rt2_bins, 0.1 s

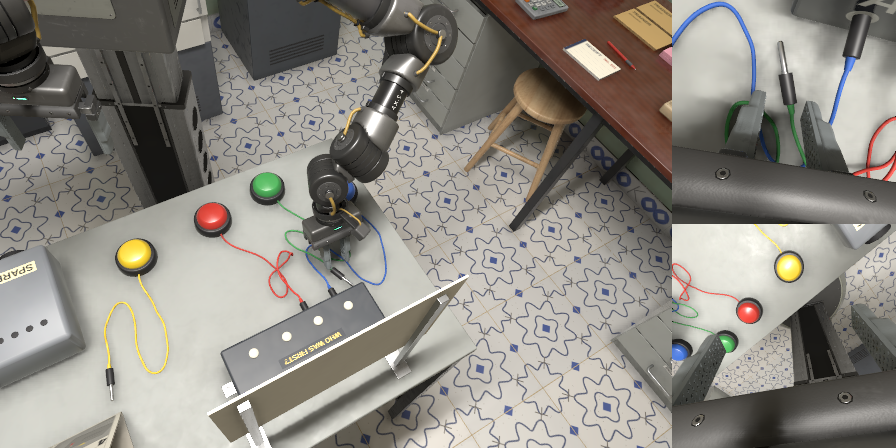R 313 52 413, 0 0 -100, 0 -100 0, 110. L 296 464 46, 29 16 -94, 48 -88 0, 32. Camera 758 384 965, -51 7 -86, 1 100 8

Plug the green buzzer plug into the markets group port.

0 128 128 128 128 128 128 0 126 127 131 133 120 128 174
